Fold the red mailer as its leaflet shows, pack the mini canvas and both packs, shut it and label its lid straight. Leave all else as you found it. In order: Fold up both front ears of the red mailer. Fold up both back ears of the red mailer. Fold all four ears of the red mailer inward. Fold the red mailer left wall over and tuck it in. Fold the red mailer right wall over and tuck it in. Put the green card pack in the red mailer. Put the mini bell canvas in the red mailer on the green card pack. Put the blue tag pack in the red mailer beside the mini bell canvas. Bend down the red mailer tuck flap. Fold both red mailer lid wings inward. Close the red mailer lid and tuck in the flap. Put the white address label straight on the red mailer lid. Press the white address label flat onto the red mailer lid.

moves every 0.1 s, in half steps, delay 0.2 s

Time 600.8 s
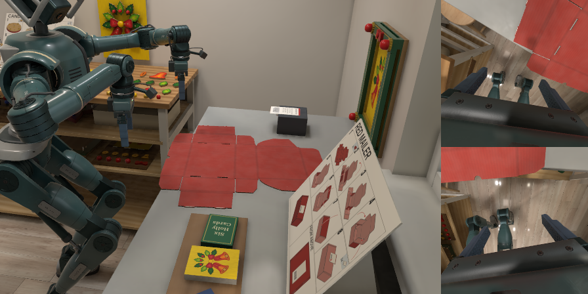C527 R432627513499600500511500401110e398586448 L466623599500600500510500400110e427584661

hold
B502498498
B506493493
B511487486
B517480479
B522474474
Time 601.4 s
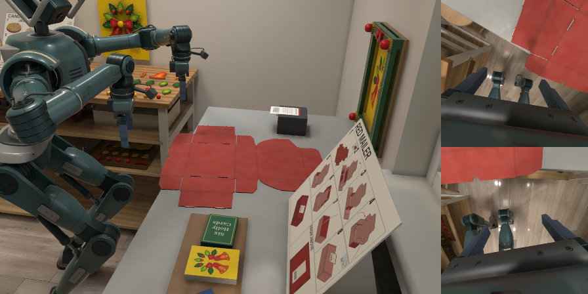C527 R432626510499600499510500400110e398586447 L468622596500600500509500400110e428584660

B526469469
B528466466
B530464463
B530464463
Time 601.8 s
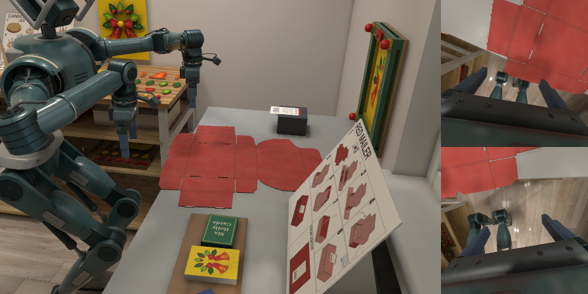C527 R438626493499600500501500400110e398586434 L480623575500600500500500400110e444584644

B530465464
B528467466
B524470469
B520475474
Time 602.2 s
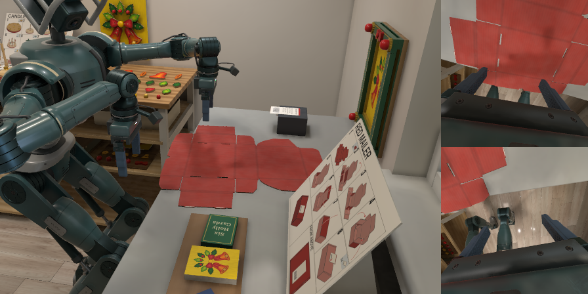C527 R442627470499600500491500400110e397586415 L493623547500600501490501401110e465584619

B516481481
B511488487
B505495494
hold
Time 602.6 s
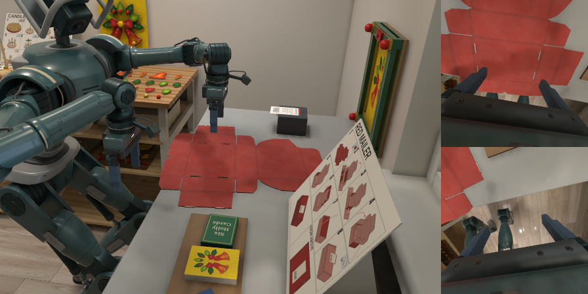C527 R444627454499600500484500401110e394586402 L500623527500600501483501402110e478584599

hold
hold
hold
hold
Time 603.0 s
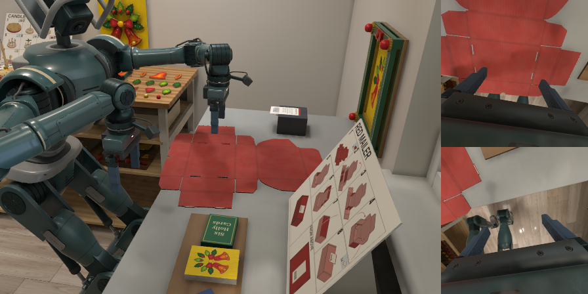C527 R444627453499600500483500401110e394586400 L500623526500600500482500402110e480584597

hold
R500492500e500492500 L500492500e500492500
R500478500e500478500 L500478500e500478500
R500464500e500464500 L500464500e500464500
R500464500e500462500 L500462500e500462500
R500474500e500472500 L500474500e500472500
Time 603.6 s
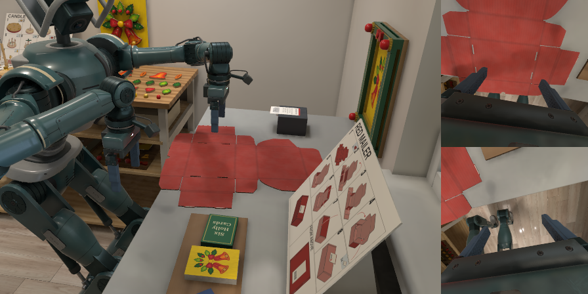C527 R444624453499600500483500401110e394584400 L500620526500600500482500402110e480582597

L500490500
R500498500
hold
hold
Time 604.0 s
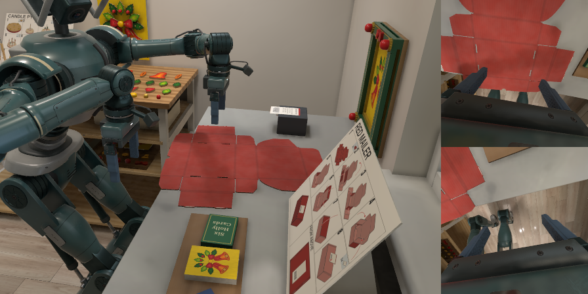C527 R444619453499600500483500401110e394579400 L500615526500600500482500402110e480576597

hold
E504500
E523500
E548500
E567500
